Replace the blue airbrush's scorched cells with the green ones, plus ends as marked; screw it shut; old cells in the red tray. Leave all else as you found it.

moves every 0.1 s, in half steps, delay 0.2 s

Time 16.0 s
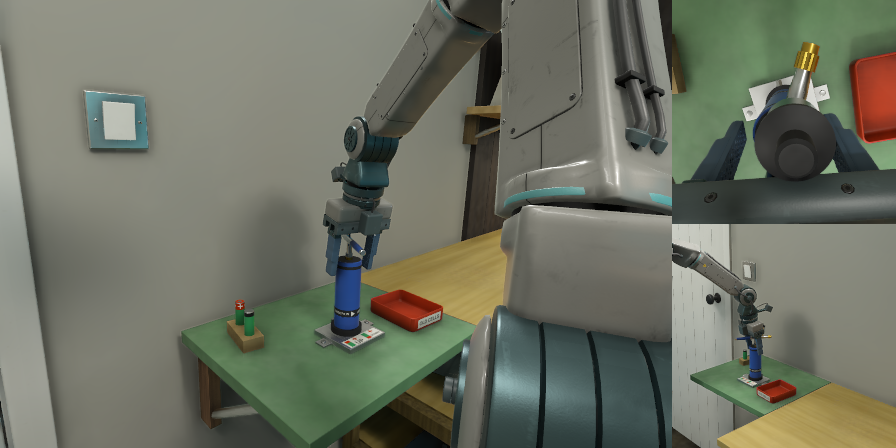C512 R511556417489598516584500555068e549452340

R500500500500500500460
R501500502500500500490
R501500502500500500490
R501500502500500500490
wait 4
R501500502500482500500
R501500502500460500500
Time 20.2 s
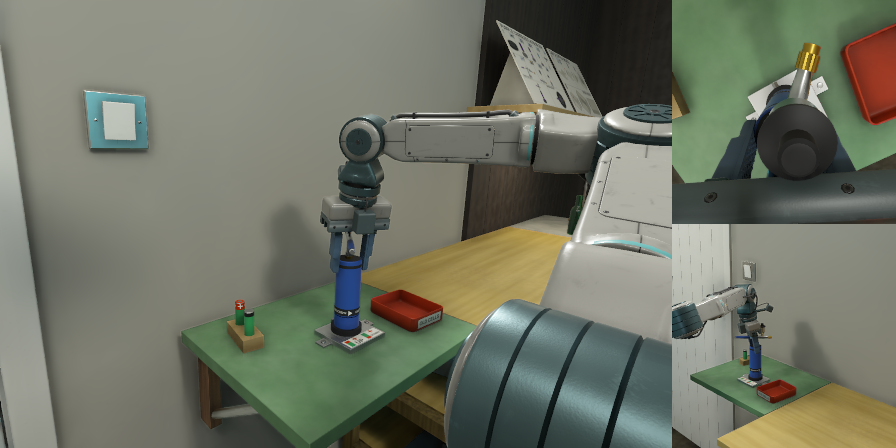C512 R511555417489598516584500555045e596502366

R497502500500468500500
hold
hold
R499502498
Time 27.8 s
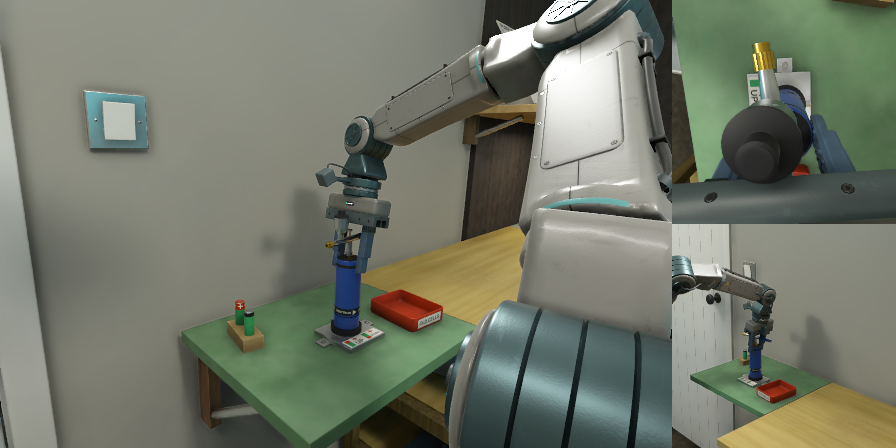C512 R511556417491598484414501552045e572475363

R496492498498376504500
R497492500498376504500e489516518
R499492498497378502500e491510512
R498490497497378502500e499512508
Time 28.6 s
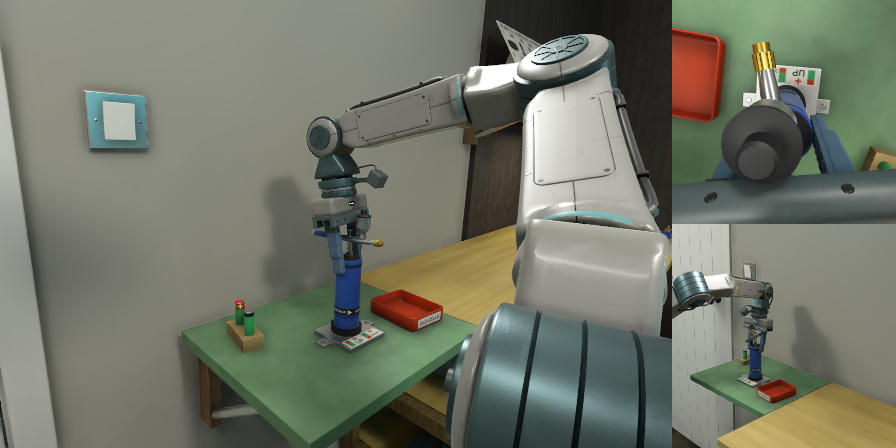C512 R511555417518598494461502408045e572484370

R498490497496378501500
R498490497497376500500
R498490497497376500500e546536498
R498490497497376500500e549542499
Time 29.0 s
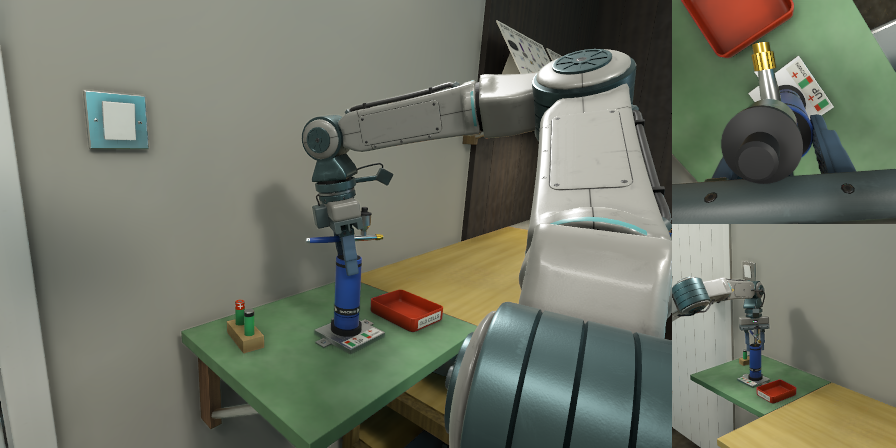C512 R511555417517598510543502410045e579488369

R498490497497376500500e549546499
R498492497497376500500e548548497
R498492497499376498500e541544495
R498492497500376500500e534516482
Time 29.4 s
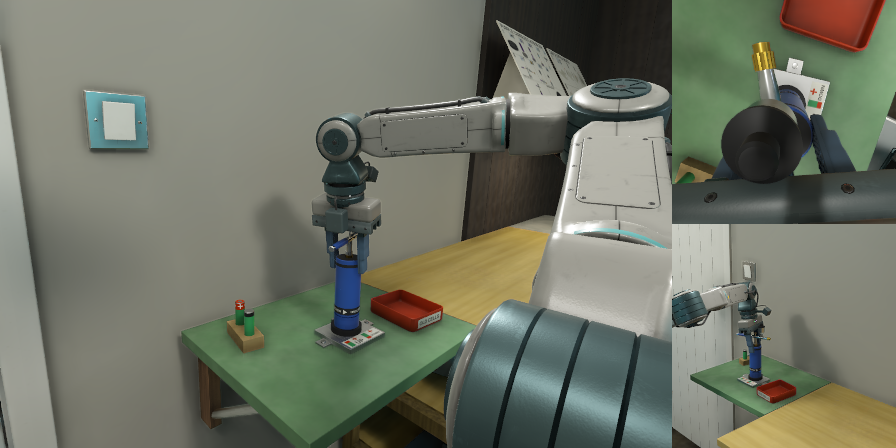C512 R511555417504598519596501473045e590497369

R498492497500376500500e527514485
R499496498500382500500e523534498
R500502500498408501500
R500500500500438500500
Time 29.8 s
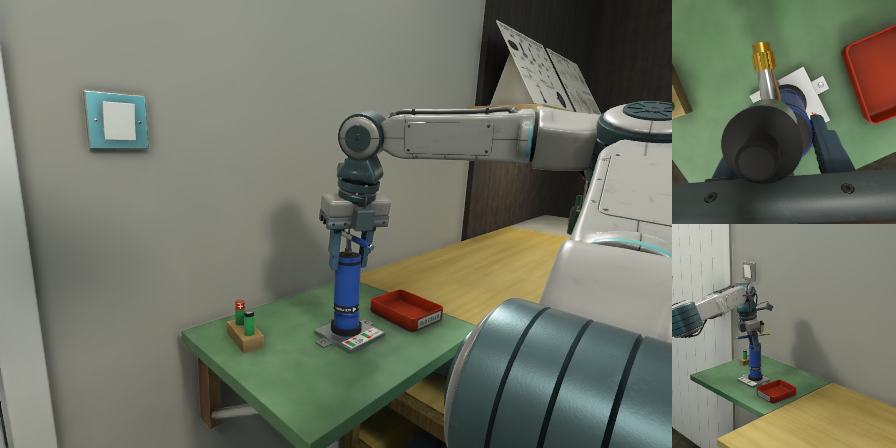C512 R511554417489598516584500555045e596503367

R500500497500468500500
hold
hold
R500498500
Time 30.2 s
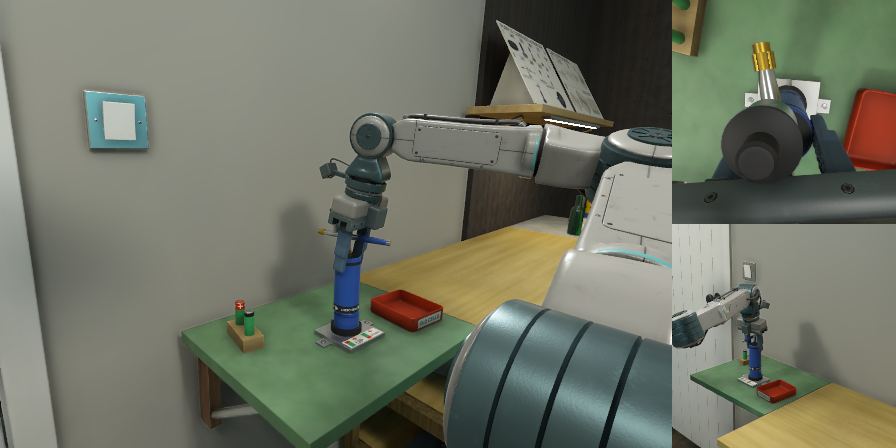C512 R511554417484598511557500582045e597507368

hold
R500490500
R500476500
R500452500
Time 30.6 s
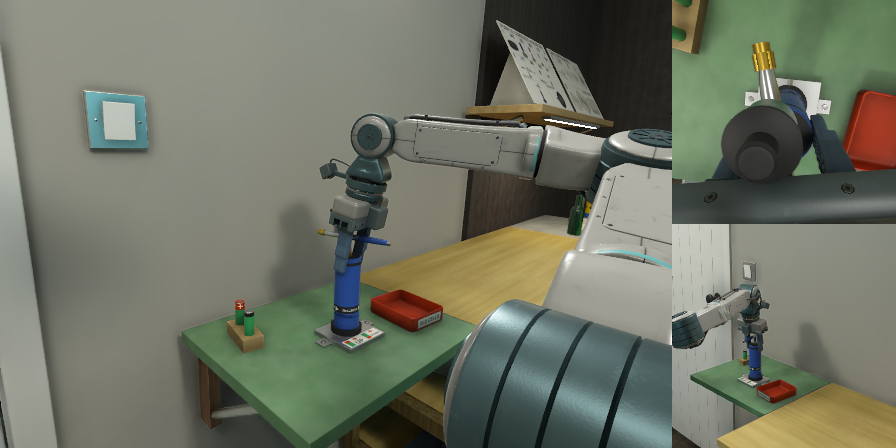C512 R511554417484598510557501582045e597507368

R500428500e489472496
R502428499500502500500
R500452497500506500500
R498478487500526500500
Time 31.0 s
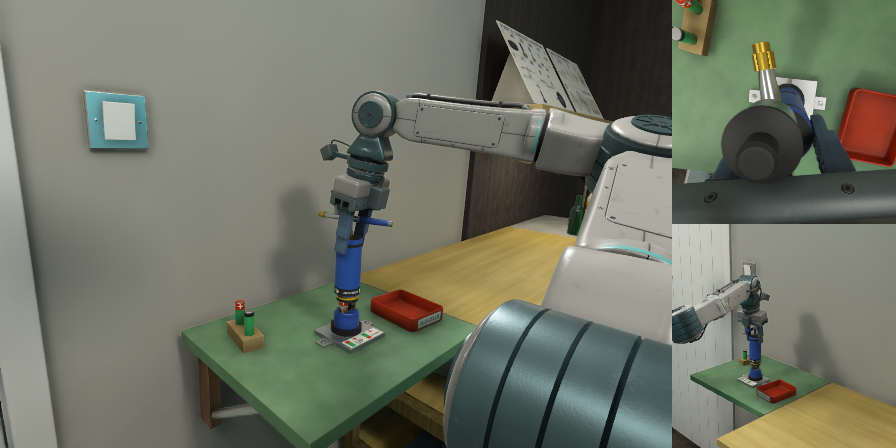C512 R511542417484598511557501582045e595502367

R490492470500558500500
R486496454499588498500e491434467
R486498444499606498500e477418462
R483498440499616498500e463408457
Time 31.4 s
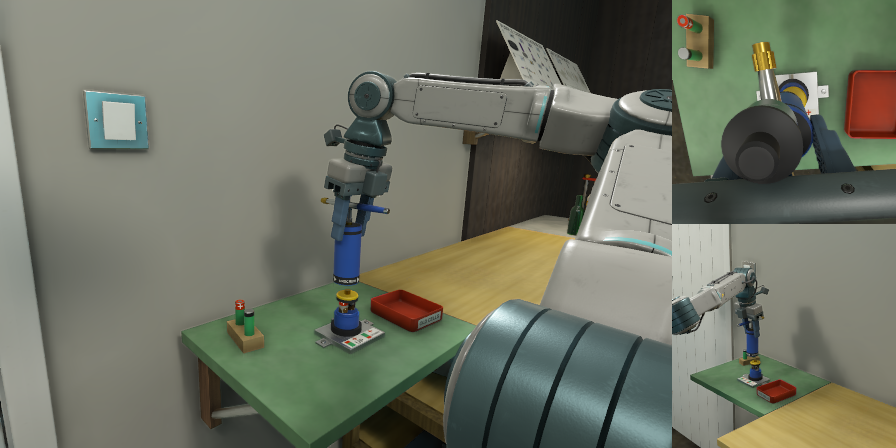C512 R510540411489598515582501557045e594493362

R484498437500618500500e451404454
R481496437500620500500e438406454
R484496437500620500500e431412454
R484498437499620498500e424420454
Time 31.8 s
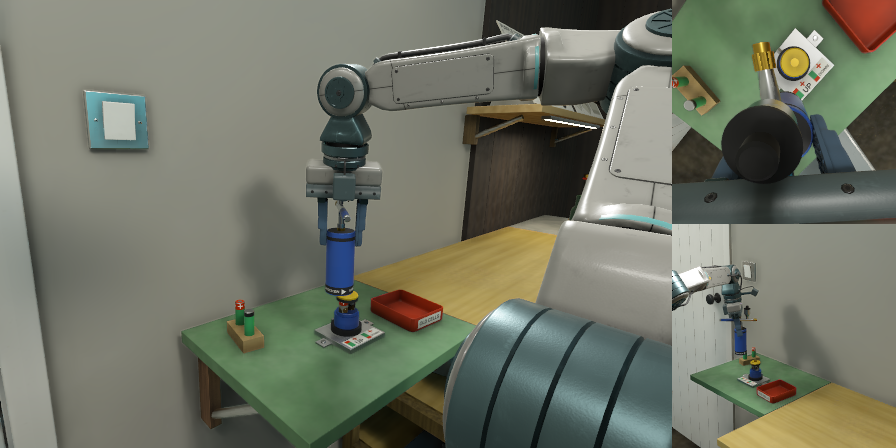C512 R506540399503598519598501481045e585475354

R482502439499620498500e424428454
R482522441500614500500
R484554445500606500500
R488584457500582500500
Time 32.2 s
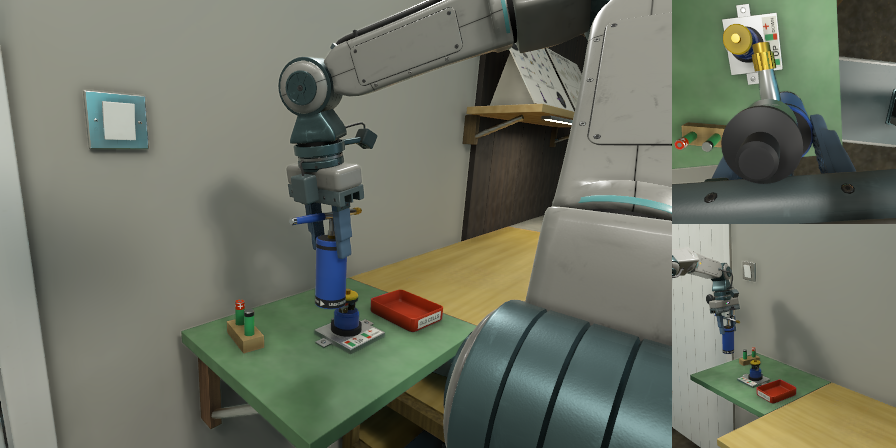C512 R503542387516598510553500415045e570460345

R492604476500550500500
R497600490498520501500
R500578497498506501500
R500548500
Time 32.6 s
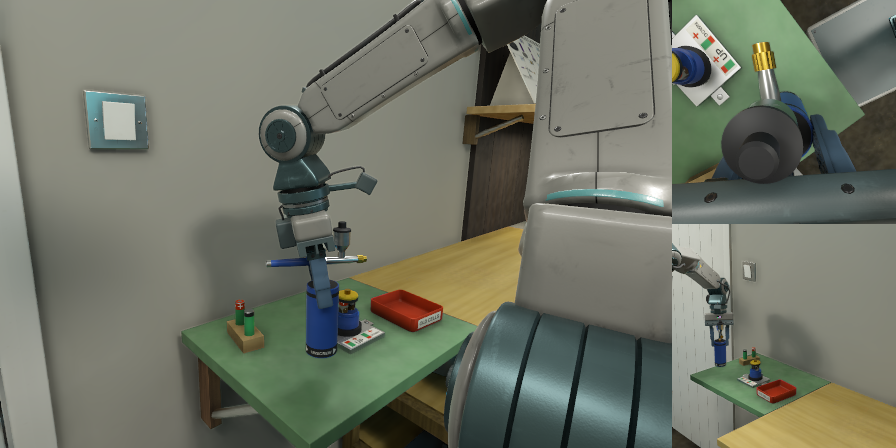C512 R501561381519598503516500401045e560459349

R500524500
R500510500
hold
hold
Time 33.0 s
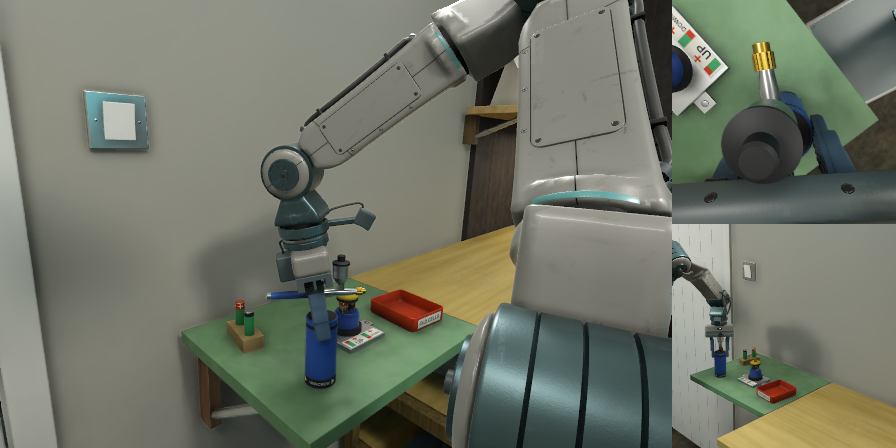C512 R501567381518598503515500401045e559462353

hold
R500500500500500500500
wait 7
R500500500500500500533
hold
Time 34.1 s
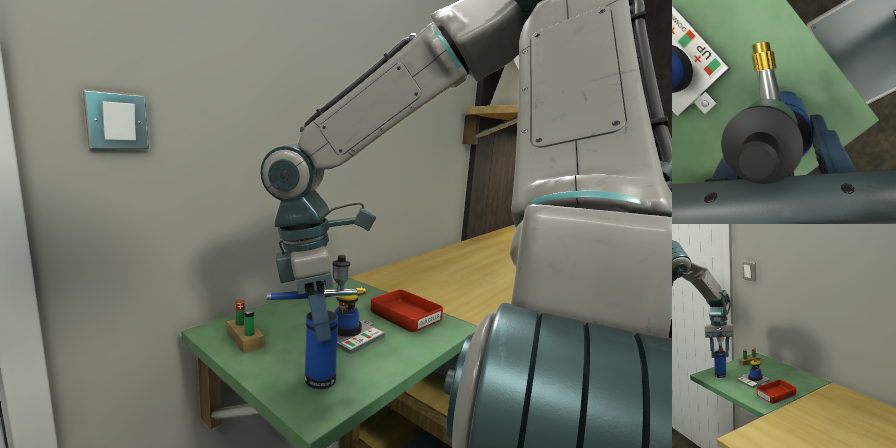C512 R501567381518598503515500401045e559462353

hold
hold
R500496500
R500484500
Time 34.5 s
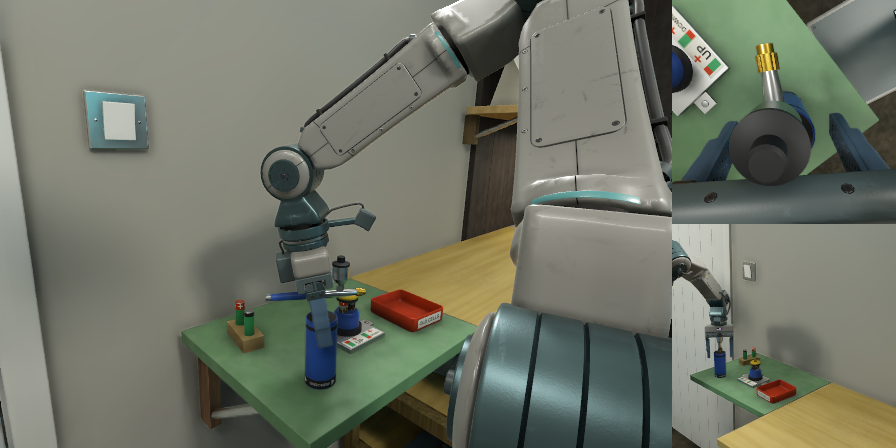C512 R501567381518598503515500401078e559462353

R500466500
R501430502
R501398502
R502380499
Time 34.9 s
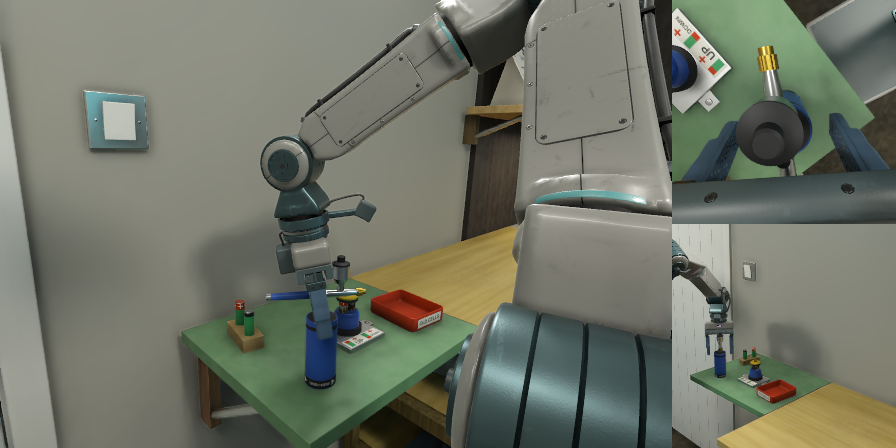C512 R501561381518598503515500401078e561459349

R502384503498498501500
R507406520497490502500
R513436545496478505500
R523470578497462510500
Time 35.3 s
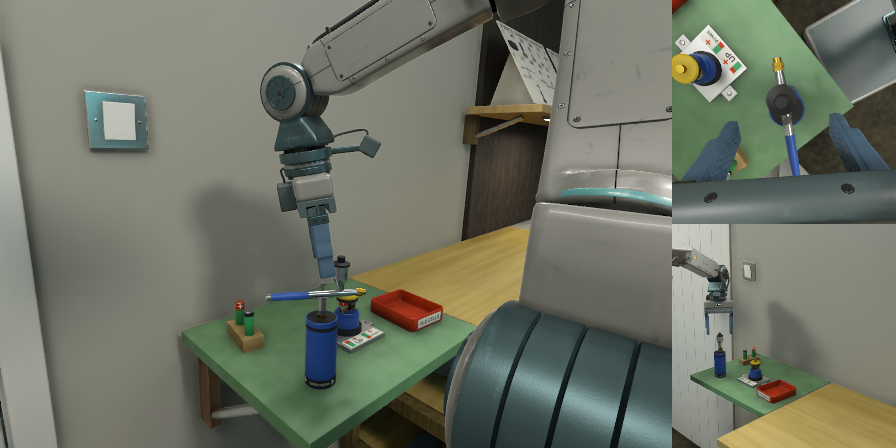C512 R501538382517598503518500402078e564454338

R530492605496450515488
R535508618493442518500
R534524617492442516500
R527558600492450513500
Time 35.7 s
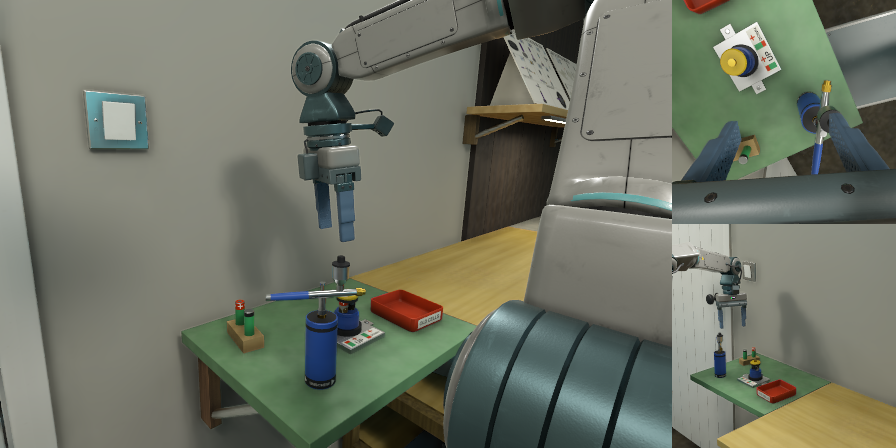C512 R507535401507600504547500412066e574465349

R520592575494462509500
R511612542496478505500
R503610515
R498584501
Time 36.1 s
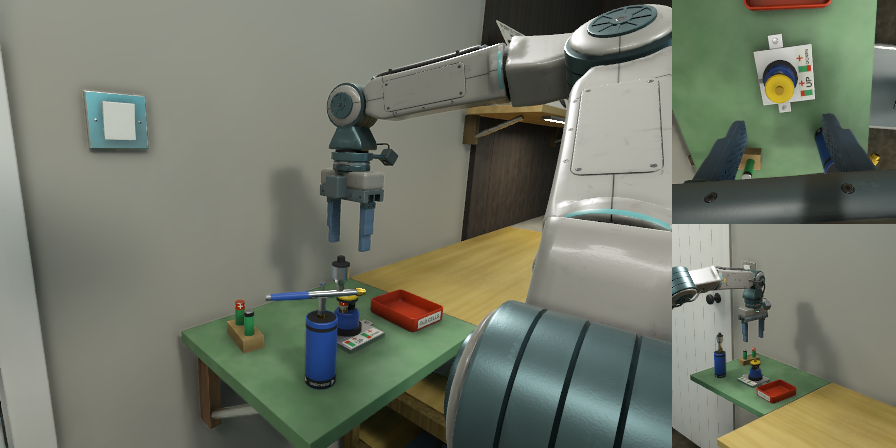C512 R512550417499600499569500428066e580481363

R499552498502500499500
R500522500
hold
hold
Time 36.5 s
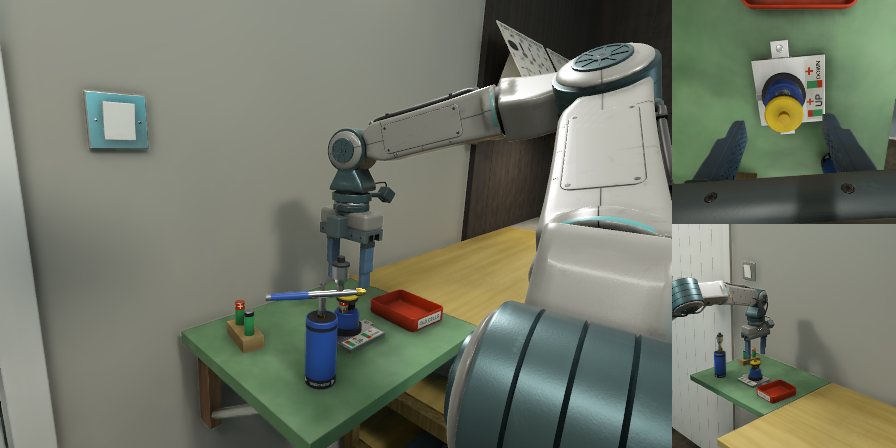C512 R511562417500600500570500429066e581485367

R499502498
R500514500
R498528501e506518511
R498536501
R500534500
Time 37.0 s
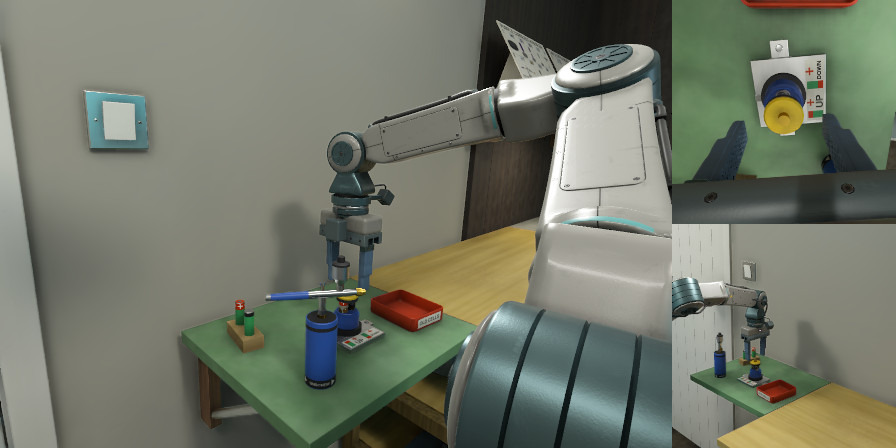C512 R511564417500600500570500429066e581487367

R500522500
R500508500
hold
R500498500500500500470
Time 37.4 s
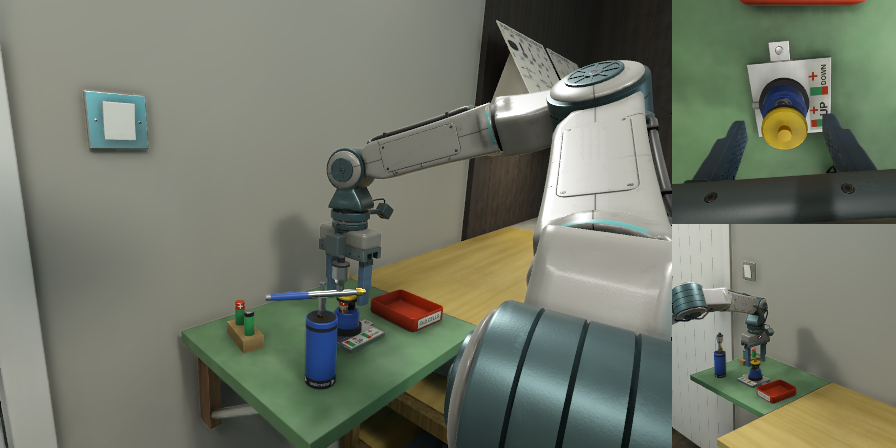C512 R511570417500600500570500429066e581489369

hold
R500500500
hold
hold
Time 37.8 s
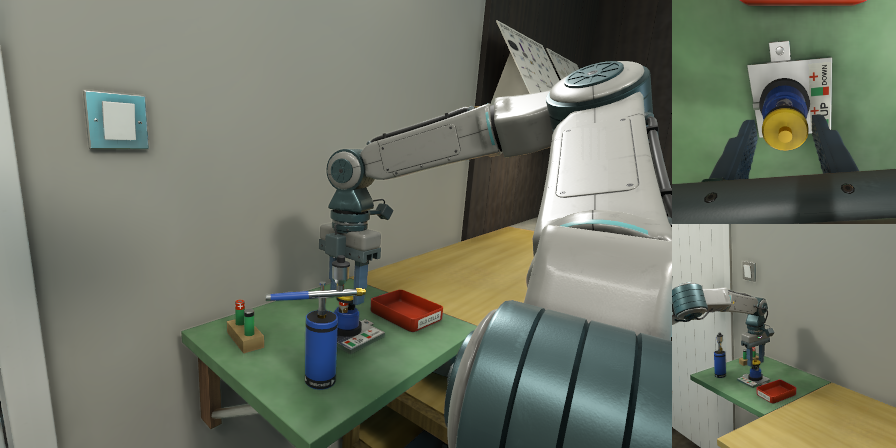C512 R511570417500600500570500429039e581489369

R500500500500500500496
hold
hold
R500484500
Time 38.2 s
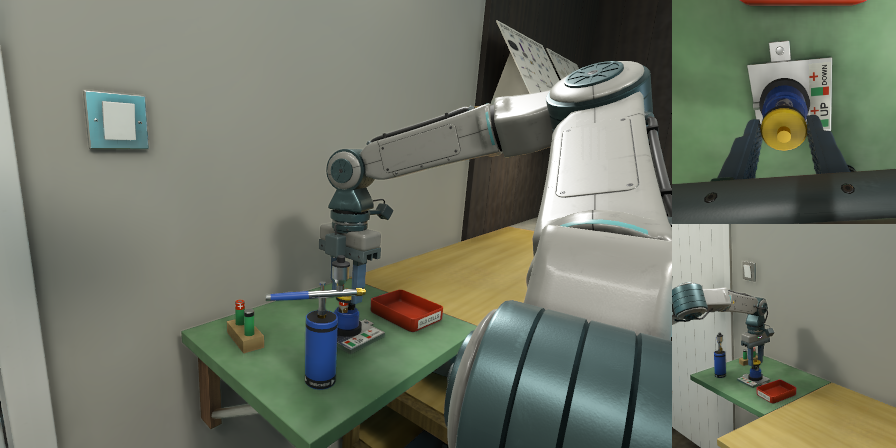C512 R511570417500600500570500429039e581489369

R497470500
R478470497
R450482492
R413496487
R393508482
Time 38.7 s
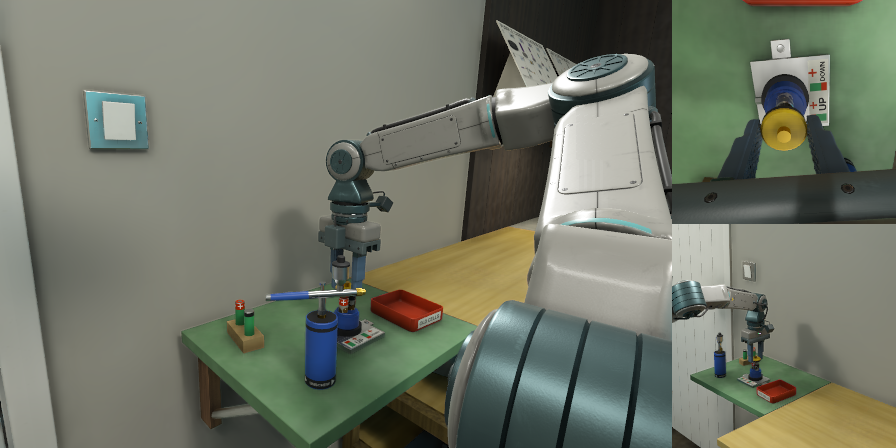C512 R509565417500600500570500429039e578487369

R398544483
R420578487
R457600492
R483598497
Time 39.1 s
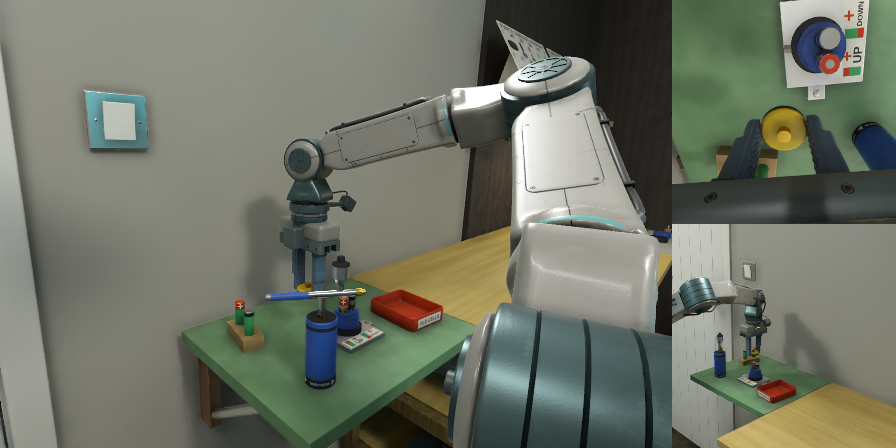C512 R489570414500600500570500429039e564491378

R499570498
R502538499
hold
hold
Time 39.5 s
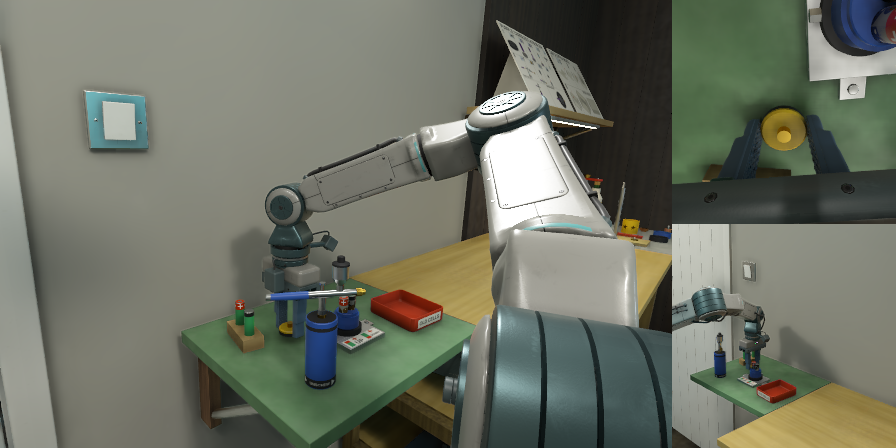C512 R485587413500600500570500429039e562497382

hold
R500500500
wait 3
R500500500500500500521
hold
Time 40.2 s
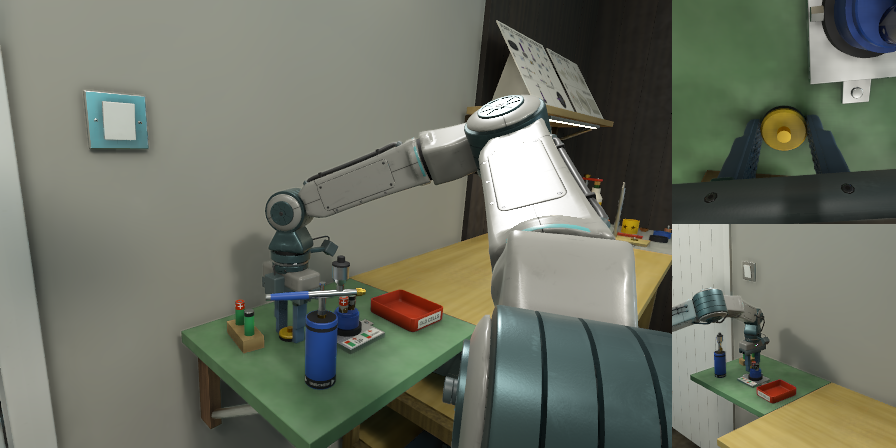C512 R485587413499600500570500429039e562497382

hold
hold
R500496500
R500484500
R503460500500500500471
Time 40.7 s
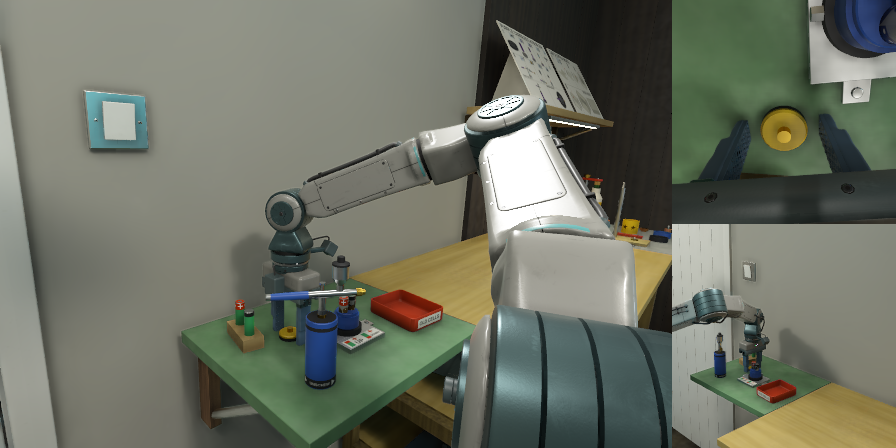C512 R485587413500600500570500429060e562497382

R506426501
R517402503
R546398506
R579418509
